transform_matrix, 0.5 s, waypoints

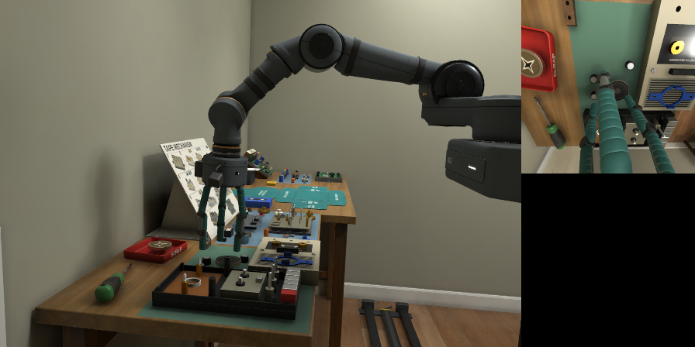R 624 -91 61, 5 -1 -100, -72 -69 -3, 72. Base. Camera 399 845 350, 14 -98 -13, -99 -15 3
matrix: 0.689 -0.723 0.053 0.624 -0.723 -0.690 -0.013 -0.091 0.046 -0.029 -0.999 0.061; gripper: 0.072
base: 0.000 0.000 0.000

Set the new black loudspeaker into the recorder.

matrix: 0.576 -0.817 0.007 0.601 -0.817 -0.576 -0.001 -0.083 0.005 -0.005 -1.000 0.058
